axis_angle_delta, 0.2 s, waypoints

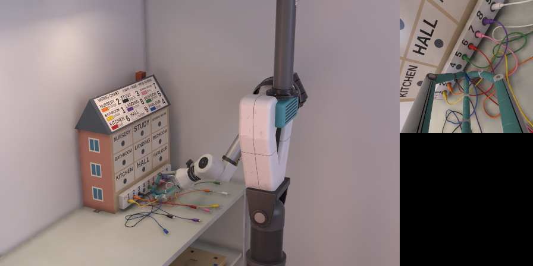R 591 -360 35, 84 -3 -54, -54 2 -84, 8, tips 0 -10 199, 9 6 199, -9 5 199. Base. Camera -472 1439 1011, 41 -85 -33, -90 -43 -1

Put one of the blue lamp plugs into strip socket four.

position: 0.0 0.0 0.0; gripper: 0.0; thumb: 0.0 0.2 0.0; index: -1.4 -0.3 -0.5; middle: 1.5 -0.3 -0.6
base: 0.0 0.0 0.0
